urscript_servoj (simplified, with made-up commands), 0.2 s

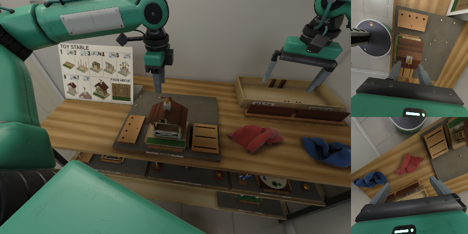R joints 108 26 -90 85 -75 99 -120, 624 -101 314, 0 0 -100, 0 100 0, 110. L joints 118 57 -99 116 109 -96 -13, 490 269 284, 1 1 -100, 95 31 1, 46. Torso joints 602. Camera 128 34 573, 62 30 -72, 44 -90 0
right: servoj([1.8905, 0.4520, -1.5665, 1.4787, -1.3020, 1.7319, -2.0915])
right: rq_move(0)
left: servoj([2.0593, 0.9930, -1.7346, 2.0297, 1.9053, -1.6760, -0.2285])
left: rq_move(149)
set_torso([0.602])

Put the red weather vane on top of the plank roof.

left: servoj([2.0784, 1.0895, -1.7172, 2.0561, 1.9093, -1.7319, -0.2839])
